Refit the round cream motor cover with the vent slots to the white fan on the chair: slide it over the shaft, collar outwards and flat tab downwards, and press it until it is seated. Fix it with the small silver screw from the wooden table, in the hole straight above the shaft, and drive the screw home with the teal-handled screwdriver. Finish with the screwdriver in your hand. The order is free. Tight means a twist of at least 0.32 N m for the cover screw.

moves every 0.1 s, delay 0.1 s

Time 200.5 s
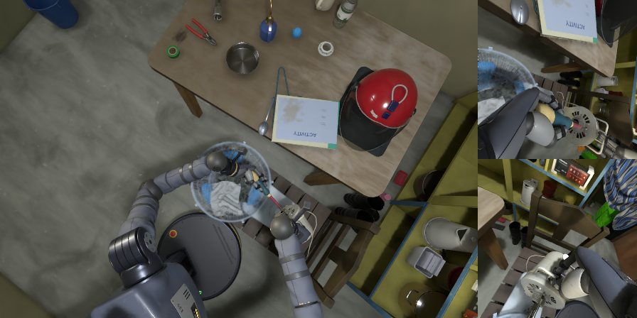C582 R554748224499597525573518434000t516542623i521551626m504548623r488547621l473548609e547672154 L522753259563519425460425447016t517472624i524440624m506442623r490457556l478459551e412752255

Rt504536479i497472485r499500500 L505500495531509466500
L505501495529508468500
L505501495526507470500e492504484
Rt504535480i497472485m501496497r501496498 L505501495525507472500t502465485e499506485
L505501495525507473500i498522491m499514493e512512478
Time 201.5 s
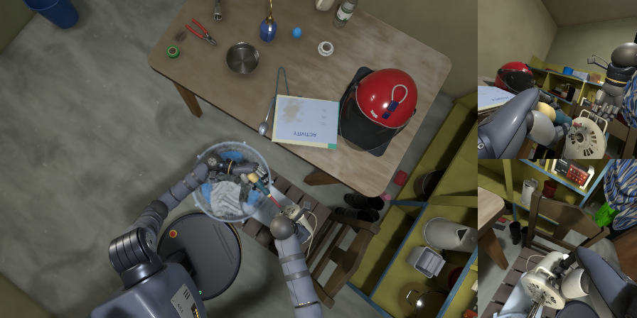C582 R554748224499597525573518434000t516543623i521552626m504548623r488546620l472548608e547672154 L523752259566523428432559457014t523471623i525440625m506444623r490457556l478459551e415762233

L504500493532510464500t493470488i494520491
L504500493532510463500i499520492m500510495
Rt503534480i497471484l503497499 L503500493532511464500t492468487i499520492
L503500494532511464500
L503501494532511464500t491469488m500509495e532483529
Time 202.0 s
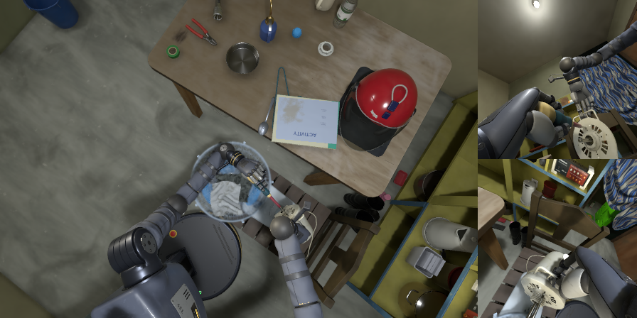C582 R554749224499597525573518434000t516543623i521552626m504548622r487546620l472548608e547672154 L523751259569521431482598513015t523471623i523439625m506444623r490457556l478459551e435760239

L503501493532511464500t490470488e520479537
L503501494524508474500e509482531
L503502495511505488500t489470488i498519492e505491515
hold
Lt487470487
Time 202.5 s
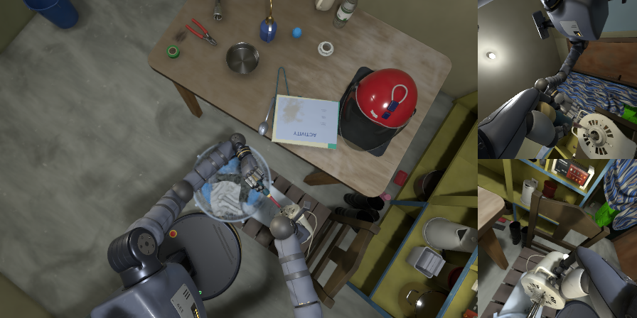C582 R554749224499597525573518434000t516543623i521551626m504548622r487546620l473548609e547672154 L522751258570519431525584548015t523472623i521439625m506445623r490457556l478459551e442753253

Rt502534481r501497499
R499506501 L505501497496502504500
R500506500500499501500 L506501501491502511500t487469487i499519492
L506501501482499521500
R500506500500498501500 L504501499472494532500
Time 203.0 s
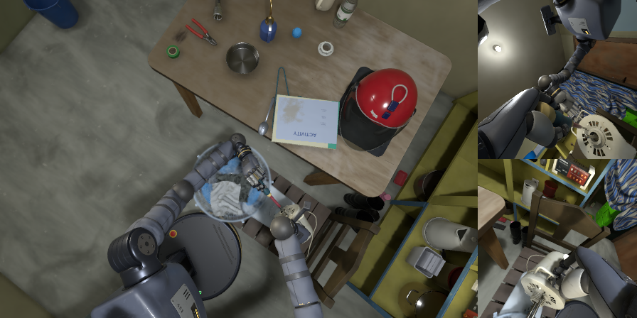C582 R554749224498597525573518435000t516542623i521551626m504548622r488545620l473547608e547672154 L523751259567520429516590540016t519472623i522439625m506443623r490457556l478459551e443753253

L502501497466490539500
R500506500500498500500 L501501496465489541500t494467486m499513494e452515475
L502502497465489541500e449509480
L502503498464488541500t500467486
R500506500499498501500 L502504498465487540500
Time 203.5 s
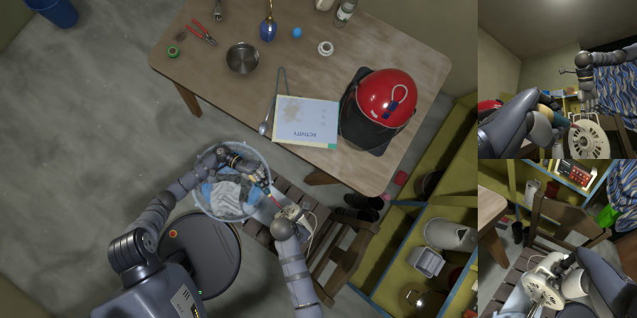C582 R554749224498597525575518436000t516542623i521551626m504548622r488545620l473547608e547672154 L523751259564523427448583481016t510472623i523442624m507440623r489456556l478459551e423759243

Rl501499500 L501504498467487539500t502467487m498515493e446484514
L501504497470489536500e450471534
R500506500500499500500 L501504498473491532500e460460549
L502505498476492530500t503467487m500517492e472445563
L502504497480493525500e484438565
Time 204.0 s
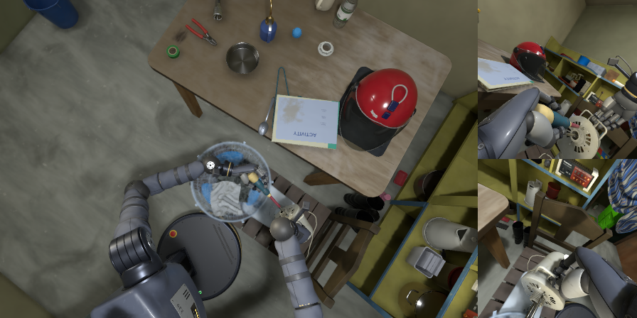C582 R554749224498597525576518438000t516542623i521551626m504548622r488545620l473547609e547672154 L522751259563521426423516439015t511471623i523441624m504441623r489456556l478459551e399749253

L501504497486495519500
L501505497490497514500t503466486i498517492m502517491
L502505497492498513500
L501504497492498513500
L500502498491498512500t503467487m497514494e513455528
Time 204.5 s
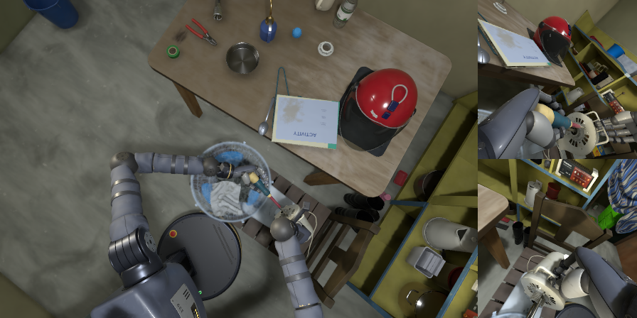C582 R554749224498597525576518437000t516542623i521551626m504548622r488545620l473547609e547672153 L523752259564521426429479433015t512472623i525442624m509440623r489456556l478459551e397723278

L499502498491498512500
L500503498490498513500t504469487i495516493
L501503498481496523500
L501503497471493534500
Rt503533481l500498499 L501502497466491540500
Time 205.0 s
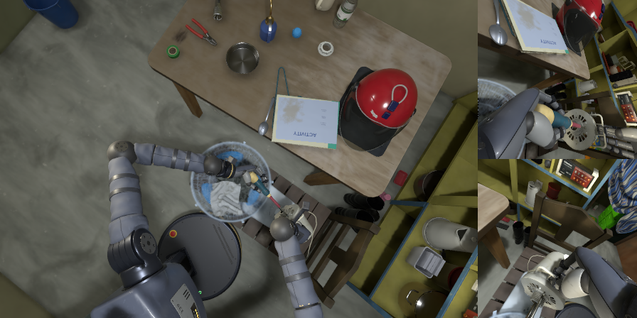C582 R554749224498597525576518438000t516542623i521551626m504548622r488545620l473547609e547672153 L522752259563519425445443439016t513471623i525441624m507440623r489456556l478459551e400711286

L500502497465491541500t505469488
L500502496465491542500
L500501496466492540500
R498505502 L503501494477496527500
R497505503 L505502492492500510500
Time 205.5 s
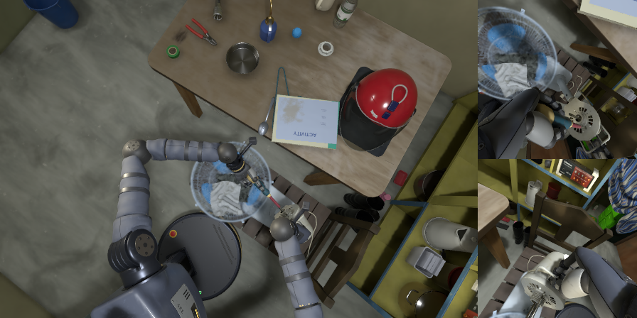C582 R554749224498597525576518438000t516542623i521551626m504548622r488545620l472547608e547672153 L522752258564516425510401487016t514472623i524441624m507441623r489456556l478459551e412714288

L505503492510505490500
R497505503t502533482i497471484m500495497l502498499 L505503492525509474500
L505502493532511465500t505467486i497514494
L505502493534511463500
L505502493534511463500
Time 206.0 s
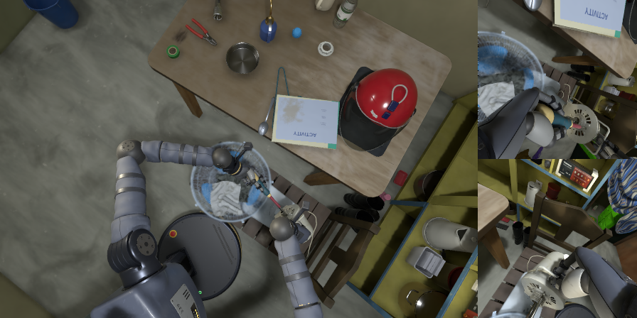C582 R554749224498597525576517437000t516543623i521552626m504548622r488545620l472548609e547672154 L522753259563519425468418453016t514472623i525442624m507441623r489456556l478459551e405712286

L505501493534510464500e488503495
L505501493528508470500e495503497
Rt502532483m501494497 L505501493522507478500e501501500
R496505504 L506501494518506481500e508496504
L506501495518506481500t503467486i496515494m498514494e510498504
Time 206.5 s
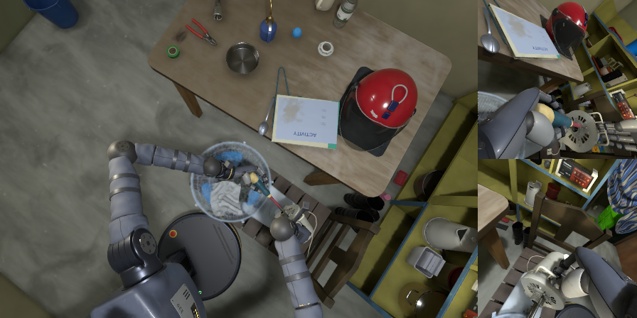C582 R554749224498597525576517437000t516543623i521552626m503548622r488545620l472548609e547672154 L523752258563522426433468433016t517472623i525441624m507441623r489457556l478459551e401711286

L506501496523507475500e511507501
Ri496469483m502493496 L506501495529509468500t502466485i496516493e512518497
L506501494533510463500
L506500493534510462500
Rm499495497r501497498l503497499 L505500492534510462500
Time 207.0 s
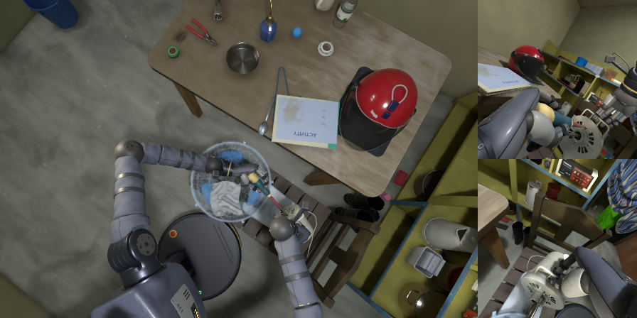C582 R554749224498597525576517437000t516543623i522552626m507548622r488545620l472548609e547672154 L523752259565523427425537445015t521471623i524440624m506443623r490457556l478459551e406713287

L505500492534511461500
L505500492534511461500
L505500492534511461500
L504501491534511461500
L504501491534511461500
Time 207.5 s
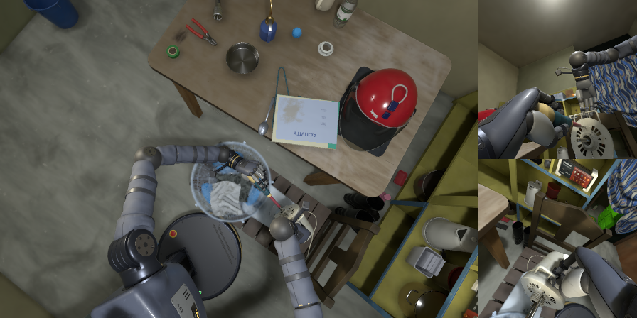C582 R554749224498597525576517437000t516543623i522552626m505548622r488545620l473548609e547672154 L523751259568523430468595500015t521471623i524440624m505444623r490457556l478459551e417725283

L504501491533512461500e540507495
L504501491533512463500
L505502492523509474500
L505502493510505488500
hold
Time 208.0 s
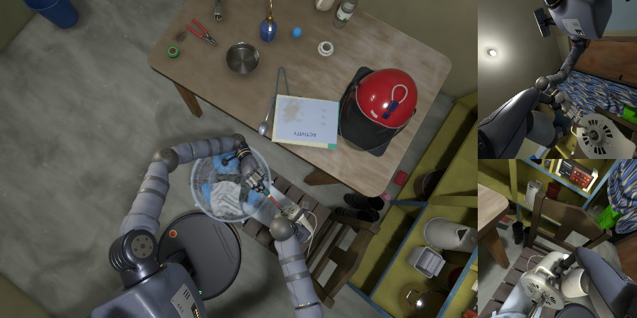C582 R554749224498597525576518437000t516543623i522552626m505548622r488545620l473548609e547672154 L523751258569519431524584548015t521471623i524440624m505444623r490457556l478459551e433727282

hold
R498505502 L504501495495501505500
R500505501 L503500497488499513500t499467486i497516494
L503500497478496524500
Rr500499499 L503500497470493534500
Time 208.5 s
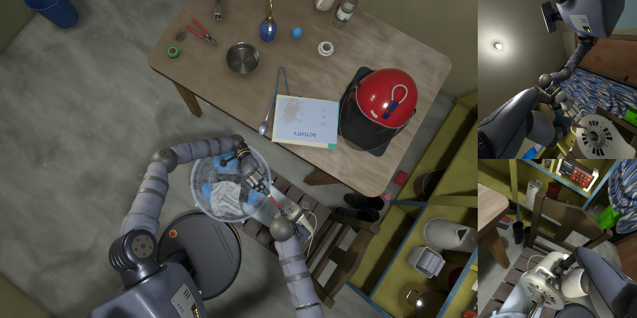C582 R554749224498597525576518438000t516542624i522551626m505547622r489545620l473547609e547672153 L523751258569520430512591539015t521472623i524440625m505444623r490457556l478459551e432727282

L503501497465491539500
L503502497464490540500t500468487i497515494
L503502497463490540500
L503502497463490541500t505470488i497514495e471478507
L503502497463490541500
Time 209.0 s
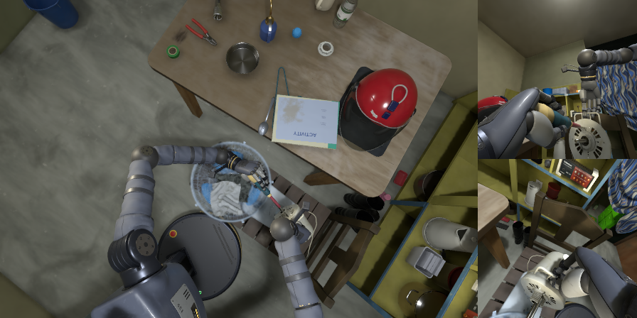C582 R554749224498597525576518438000t516542624i522551626m505547622r488545620l473547609e547672153 L523751259565524428441575471015t517472623i525441625m506442624r490456556l478459551e412720285

L502502497463490541500i497513495m500512494
L502502496464490541500t505471489
L502502496465490539500t505472489
L501502496471492532500
L501501496478495524500
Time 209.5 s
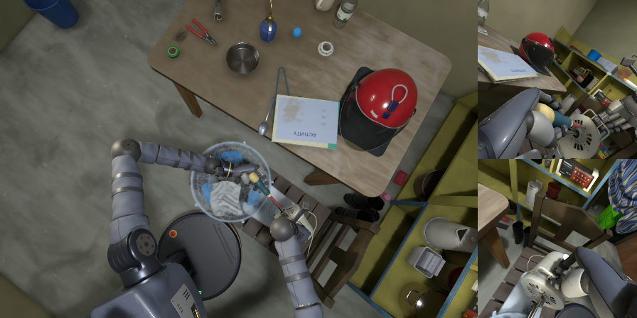C582 R554749224498597525576518438000t516542624i522551626m505547622r488545620l473547609e547672153 L523752259563523425424494435016t517472623i525440625m507441624r490457556l478459551e403708288

L502501496482496520500t506471489m499513494
L502501496483496519500t506470488i496515494m498514493
L502501496483496518500
L502501496483496519500
L502501496483496519500t507469487
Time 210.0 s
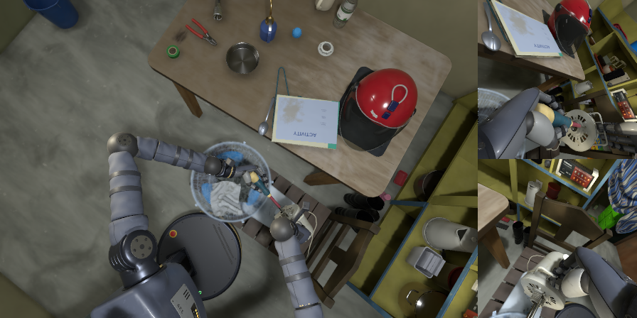C582 R554749224498597525576518438000t516542624i522551626m505547622r488545620l473547609e547672153 L522752259562520424440451437015t519471623i523440625m504443623r490457556l478459551e406698291

L502501496484496519500t506467486i497517493
L502501496481496522500
L502501497474494529500
L502501496468492537500t505468486
L502500496465491540500
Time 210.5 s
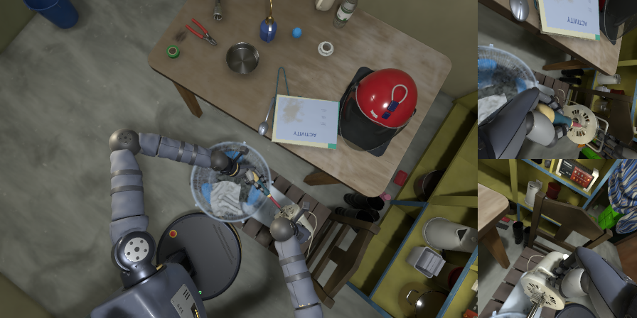C582 R554749224498597525576518438000t516542624i522551626m505547622r488545620l473547609e547672153 L522753258562518424473414458014t521471623i523439625m504444623r490457556l478459551e409696292

R499505502 L502500495468492536500
R497505503 L505501493481496522500
R497504504 L507501492497500504500
L506502492514505484500e496497500
R496504504 L506502492527509470500t500468486i498516493
